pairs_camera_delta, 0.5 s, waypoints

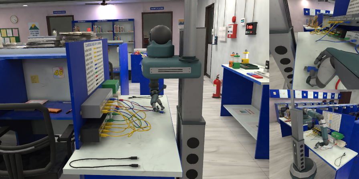R 187 156 1558, 50 84 -21, -65 20 -74, 13, tips 17 27 106, 17 66 107, 6 43 74. Base. Camera 546, -3 -97 -24

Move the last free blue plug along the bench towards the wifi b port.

position x=+0 y=+13 z=+3 rotation rx=+0.1 ry=+0.1 rz=+0.2 grip=+1 thumb thumb_x=+0 thumb_y=-1 thumb_z=+0 index index_x=-1 index_y=+1 index_z=-1 middle middle_x=+0 middle_y=+0 middle_z=+0 | base forward=+0 left=+0 turn_left=+0.0
